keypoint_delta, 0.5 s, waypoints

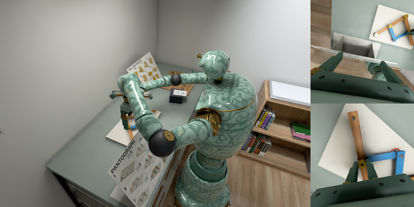R -108 873 976, 0 100 0, 38 0 -93, 24. L -106 592 610, 0 100 0, 43 0 90, 110. Base. Camera 937, 0 63 78, 100 -1 0

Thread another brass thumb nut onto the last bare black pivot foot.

R500500500507500517492500482 L500500500 B500500500
